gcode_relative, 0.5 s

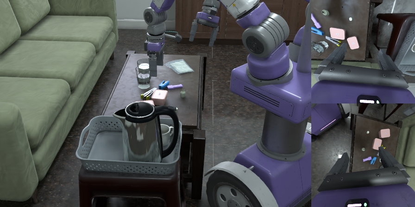R 473 17 290, -14 44 -89, 45 83 34, 89. L 437 306 260, 0 0 -100, -60 80 0, 94. Camera -635 1129 922, 68 -51 -53, -61 -79 -2

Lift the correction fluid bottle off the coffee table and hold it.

T1 G91 G1 X-14.0 Y-12.5 Z-53.7 A20.4 B17.7 C-20.1 S86.0
T2 G91 G1 X39.3 Y-106.6 Z-59.0 A-0.2 B0.2 C34.3 S59.0
